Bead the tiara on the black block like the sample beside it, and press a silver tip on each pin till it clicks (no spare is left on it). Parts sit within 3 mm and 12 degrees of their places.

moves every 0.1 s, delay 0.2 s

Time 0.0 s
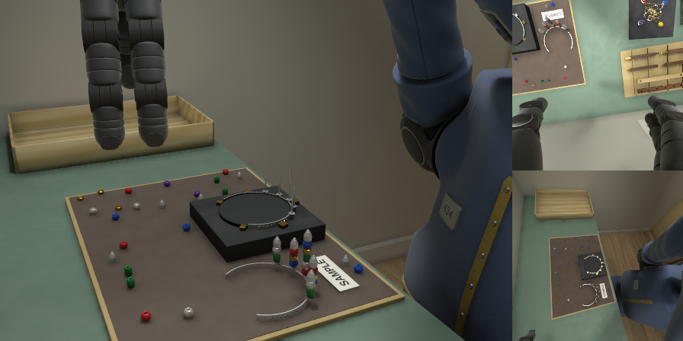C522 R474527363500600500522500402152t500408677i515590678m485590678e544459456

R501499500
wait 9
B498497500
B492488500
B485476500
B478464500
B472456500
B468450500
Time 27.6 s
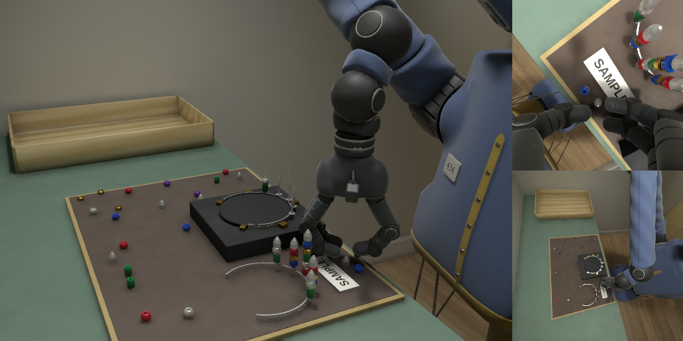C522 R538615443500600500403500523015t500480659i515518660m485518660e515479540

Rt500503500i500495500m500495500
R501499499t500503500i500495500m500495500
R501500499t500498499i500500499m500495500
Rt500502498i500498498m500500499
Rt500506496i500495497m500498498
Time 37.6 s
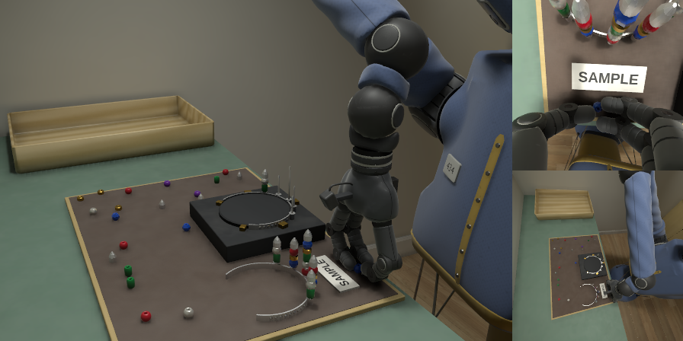C522 R543618437500600500459500591003t500486658i515514660m485509659e512484532

R490467519500509500500e510485535
R486465526500514500500
R483468530500518500500
R481472532501519500500
R480475534501520500500
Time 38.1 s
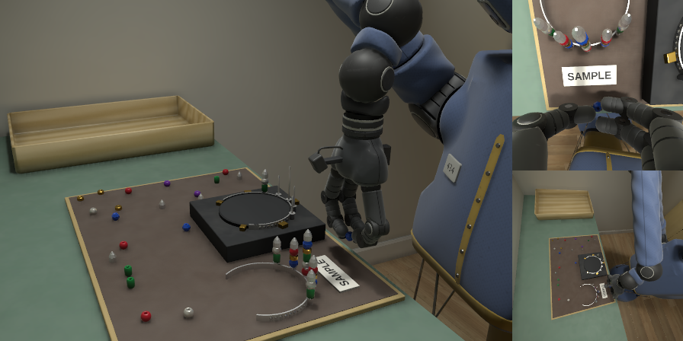C522 R539605444500600499470501595003t500486658i515514660m485508659e516478546

R480477535501520500500e507497545
R479478537501520500500e509497544
R479481537501519500500e508500543
R478484538501520500500e507503542
R477490539501520500500e506506540
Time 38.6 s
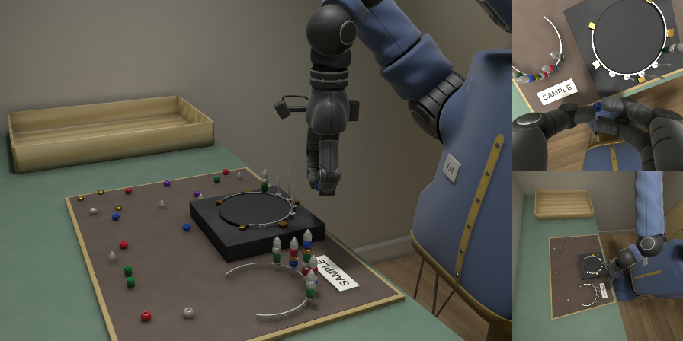C522 R528592462500600499506501600003t500486658i515514660m485508659e519476571

R478495538501519501500
R482505532501518501500
R487512523501516500500
R493514513502512500500
R498511504501508500500
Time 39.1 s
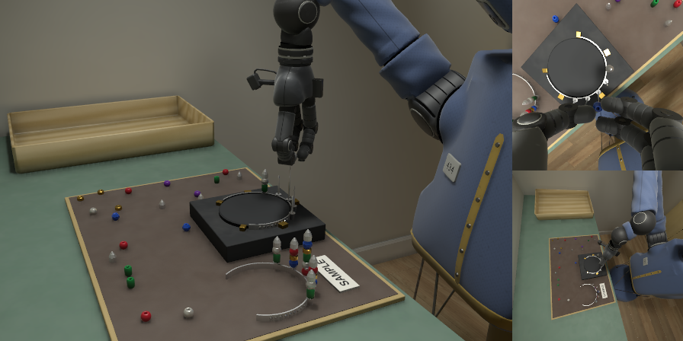C522 R516588482500600499540501592003t500486658i515514660m485508659e521480593

R501505499
R501501499
hold
Rt500502500i500495498m500499500
R501500500
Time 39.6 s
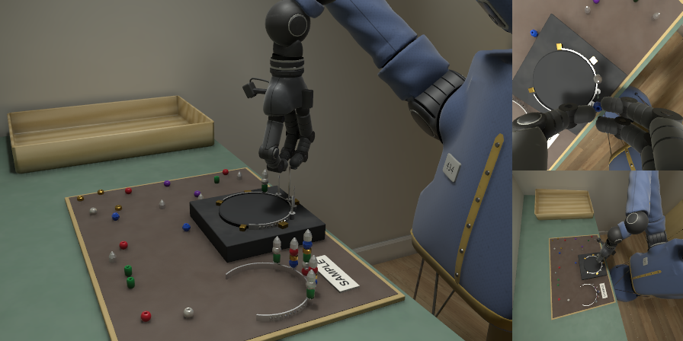C522 R514593486501600499551500586003t500486658i515514660m485508659e518483595

R499503501
R498506502
R499507501
R500506500e499501499
R501505499t500504498m500499500e499501499
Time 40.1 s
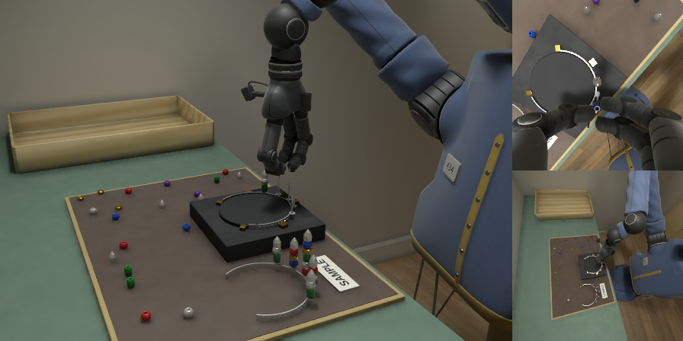C522 R513595487501600499551500586002t500485659i515513660m485508658e518484595

R501505499
R501508499
R501510499
R501514499
R501517499
